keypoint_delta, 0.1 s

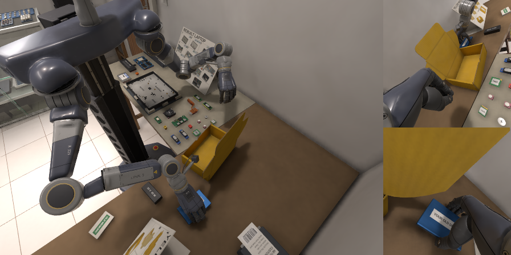R -3 776 213, 0 100 0, 67 0 -74, 73, tips 15 5 125, 21 93 126, 4 93 125, -13 93 122, -28 90 109. L 140 619 664, 2 99 -14, -11 14 98, 0, tips 14 -40 124, 22 -49 125, 4 -49 125, -12 -51 122, -28 -53 109. Base. Camera 805, -1 78 62, 100 2 0

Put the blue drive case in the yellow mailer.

R485458505509499489491499513t500516500i500490501m501492500r500497500l500499500 L500500500t501497499i500498500m500500500r500500500l500500500 B500500500
